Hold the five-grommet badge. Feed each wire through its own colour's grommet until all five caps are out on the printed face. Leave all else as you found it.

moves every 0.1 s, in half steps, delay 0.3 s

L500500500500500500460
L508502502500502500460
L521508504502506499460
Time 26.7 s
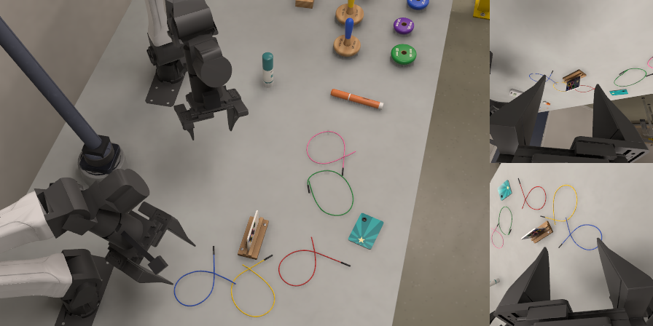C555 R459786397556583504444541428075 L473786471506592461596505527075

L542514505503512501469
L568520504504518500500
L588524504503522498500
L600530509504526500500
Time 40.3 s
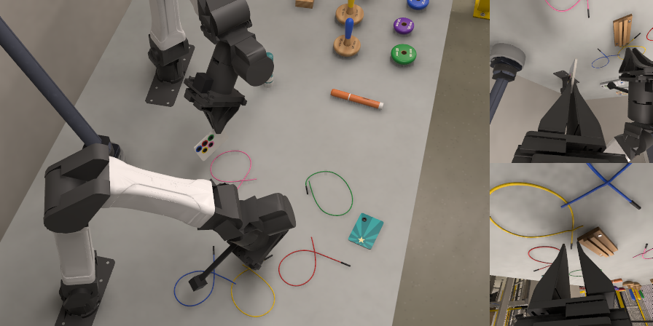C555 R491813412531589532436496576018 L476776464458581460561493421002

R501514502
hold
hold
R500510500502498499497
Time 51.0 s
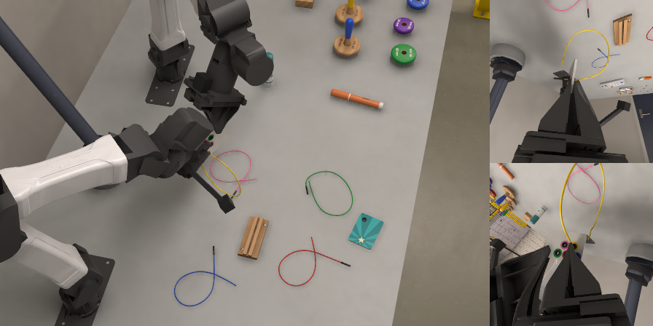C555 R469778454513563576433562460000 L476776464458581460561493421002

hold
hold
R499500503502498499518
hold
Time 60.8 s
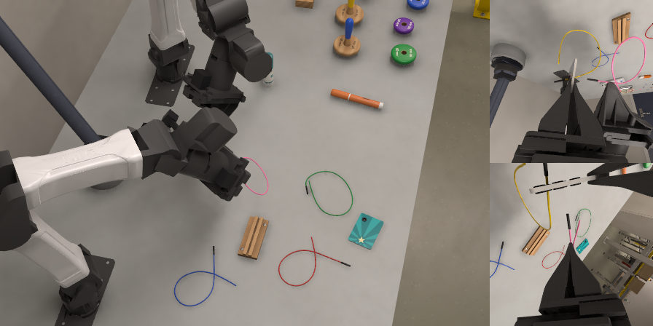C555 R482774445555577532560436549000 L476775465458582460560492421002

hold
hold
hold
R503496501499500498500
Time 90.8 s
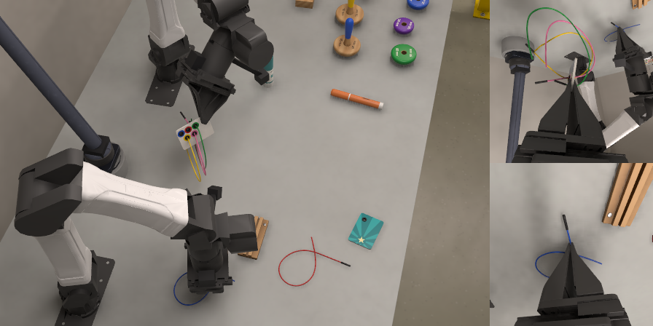C555 R472812412507600503600493495001 L469773465445567450548477415002

R503392517490466467500 L515510454
R502390520482460469500 L507504477
R503392521480458470500
R504396526478458471500 L504500495
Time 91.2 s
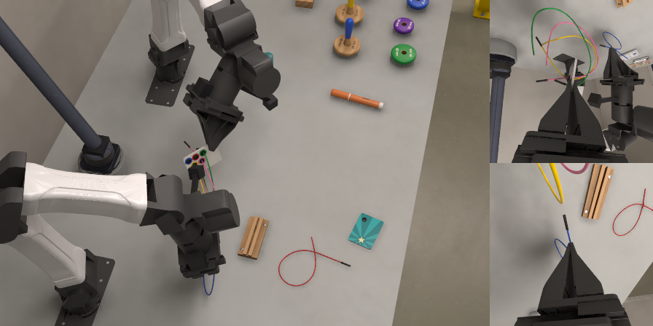C555 R473794414529596506596471505001 L474776452445567451548477415002

R504404530479462473500
R497426534482470478500
R489454537488478484500
R483486538492486491500
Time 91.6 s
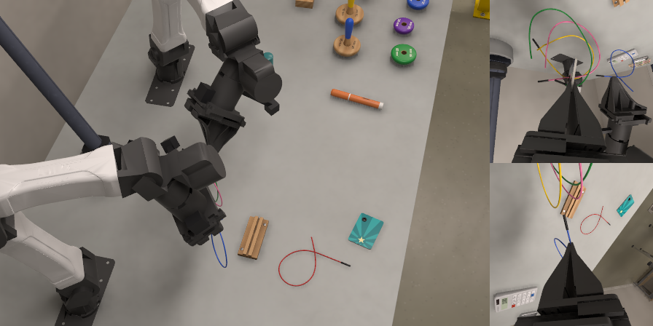C555 R475774418546589505583455534001 L474776450445567451548477415002

R478506538
R480516533
R486516527
R491510517
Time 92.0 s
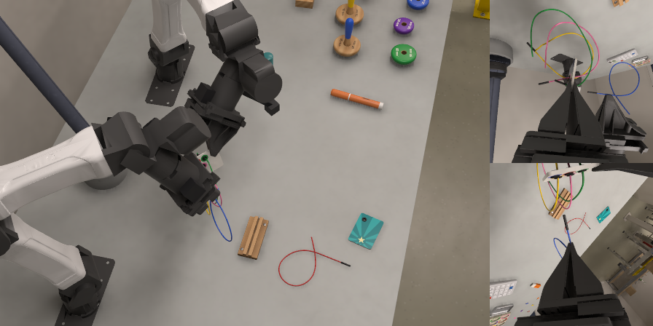C555 R473767426554584506573450547001 L474776450445567451548477415002

R497504506502502499500
R501500502
hold
hold
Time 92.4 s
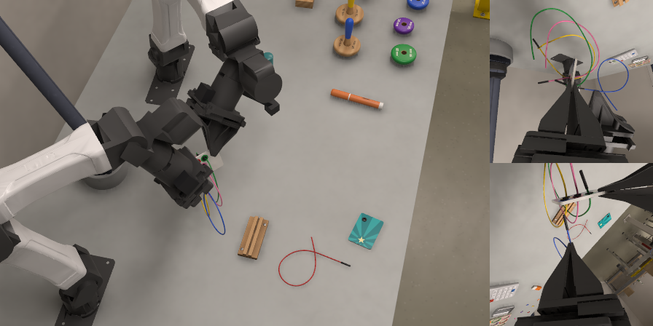C555 R470769430553584506573451548001 L474776450445567451548477415002

hold
hold
hold
hold
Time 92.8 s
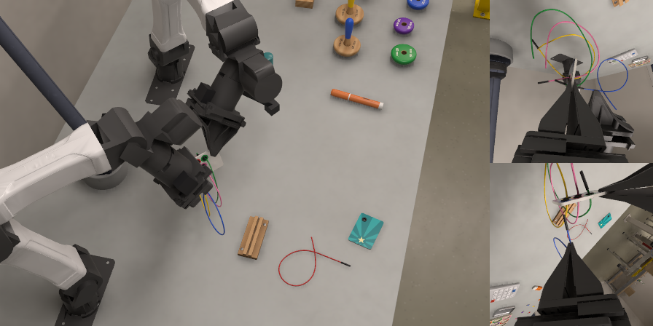C555 R469770430553584506573451548001 L474776450445567451548477415002

R506496506
R509494511
R508494509
hold
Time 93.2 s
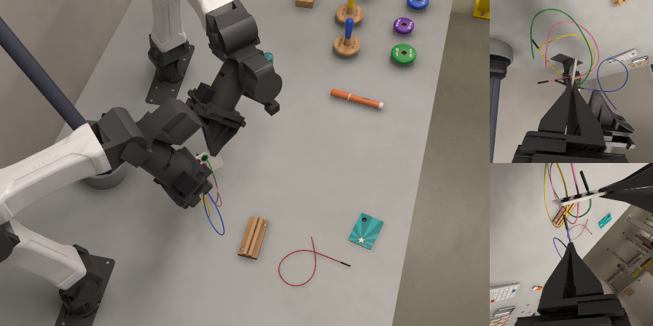C555 R469770430553584506573451548001 L474776450445567451548477415002

hold
hold
hold
hold
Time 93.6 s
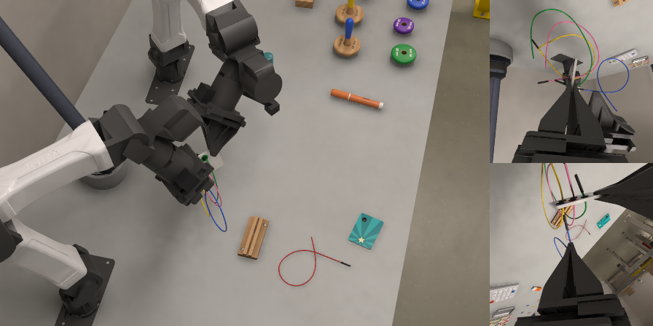C555 R470769432554584506573450548001 L474776450445567451548477415002

R500500504
R498502508
R497502506
hold
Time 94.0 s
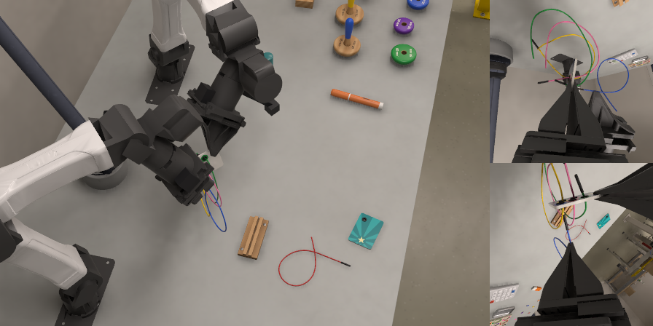C555 R470769432554584506573450548001 L474776450445567451548477415002

hold
hold
hold
R500500500
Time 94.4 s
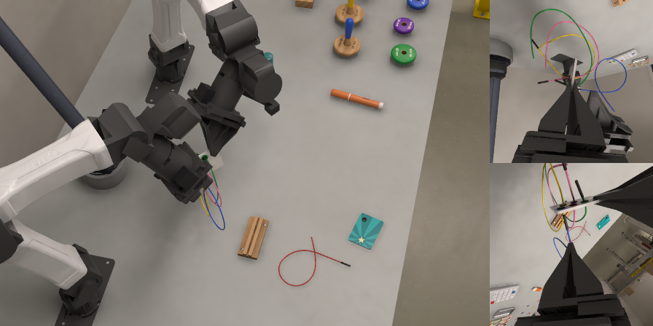C555 R469769433554584506573450548001 L474776450445567451548477415002

R498500501
R497500499
hold
hold
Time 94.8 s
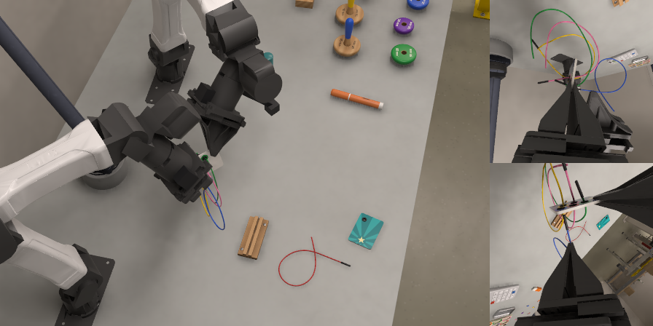C555 R469769433554584506572450548001 L474776450445567451548477415002

hold
hold
R499502498
hold
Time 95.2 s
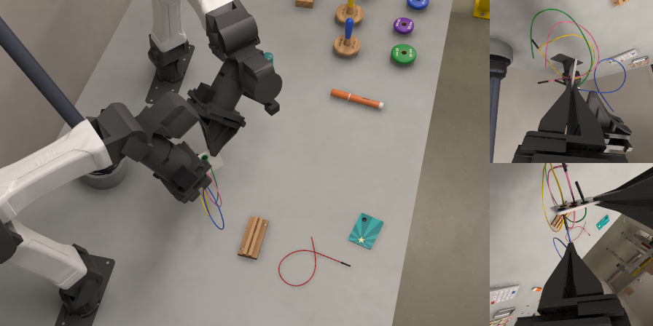C555 R469769433554584506572450547001 L474776450445567451548477415002

R499502498
hold
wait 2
R501500497
hold
